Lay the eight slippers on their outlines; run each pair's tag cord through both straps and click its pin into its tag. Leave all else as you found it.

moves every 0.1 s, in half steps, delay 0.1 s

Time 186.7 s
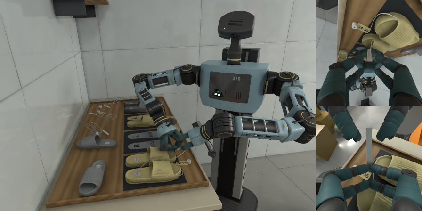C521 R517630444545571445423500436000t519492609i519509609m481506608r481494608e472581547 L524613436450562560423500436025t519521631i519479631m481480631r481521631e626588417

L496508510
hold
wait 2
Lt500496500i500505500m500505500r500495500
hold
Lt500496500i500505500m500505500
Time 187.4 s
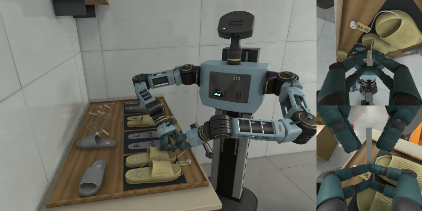C521 R517630444545571445423500436000t519492609i519509609m481506608r481494608e472581547 L522615437450562560423500436024t519520631i519480631m481480631r481521631e625589418

Lt500496500i500505500m500505500r500495500
Lt500496500i500505500m500505500r500495500
Lt500496500i500505500m500505500
Lt500496500i500505500m500505500r500495500
Lt500496500i500505500m500505500r500495500
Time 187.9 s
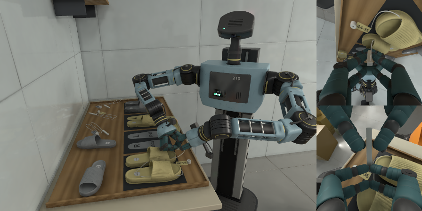C521 R517630444545571445423500436000t519492609i519509609m481506608r481494608e472581547 L522615437450562560423500436010t519514631i519488631m481488631r481513631e625589418

Lt500501500i500501500m500505500r500495500
Lt500501500m500505500r500495500
Li500500499m500504500r500495500
Lt500494498i500509496m500507497r500494497
Lt500485493i500523488m500520488r500481488
Lt500477487i500534478m500531477r500470478
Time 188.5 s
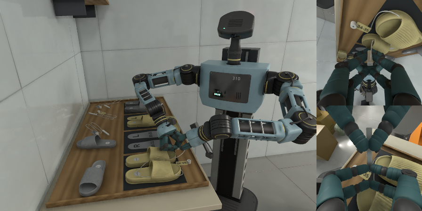C521 R517630444545571445423500436000t519492609i519509609m481506608r481494608e472581547 L522615437450562560423500436006t519512631i519490631m481494631r481507631e625589418

Lt500476487i500535476m500532475r500468476
Lr500469477
Lt500478488m500531476
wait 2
Rt500501499i500497498m500499499r500501499
Rt500499500i500500499m500499500r500499500
Rt500498500i500502500m500502500r500498500
Rt500495500i500505500m500505500r500496500
Rt500490500i500511500m500511500r500489500
